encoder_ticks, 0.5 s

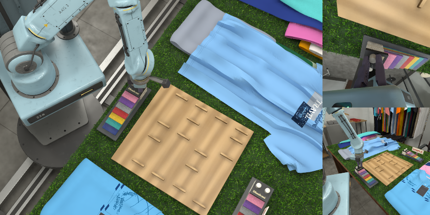R joints -81 42 -32 132 58 27 109, 275 305 831, 0 0 -100, 84 -54 0, 15. Torso joints 521. Base. Camera 849 3 2179, -32 22 -92, 52 85 2
1128,2522,1678,3555,2703,2354,3288,15,521,0,0,2048

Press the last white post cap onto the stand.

1111,2507,1653,3557,2668,2373,3309,30,521,0,0,2048
